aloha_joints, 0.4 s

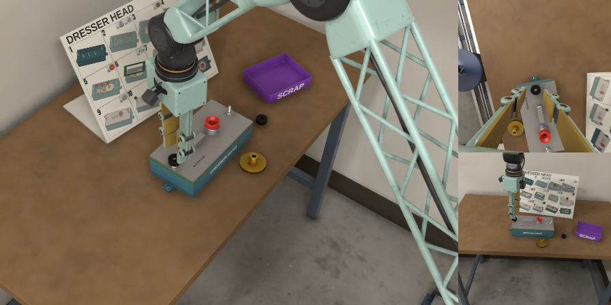R joints 13 43 95 -1 42 95, 829 -195 139, -1 -1 -100, 95 -31 0, 48. Torso joints 148. Camera 202 599 1249, 35 -57 -74, -81 -58 7
[0.235, 0.755, 1.660, -0.016, 0.731, 1.665, 0.27, 0.148]

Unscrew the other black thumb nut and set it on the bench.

[0.238, 0.757, 1.660, -0.003, 0.730, 1.706, 0.27, 0.148]
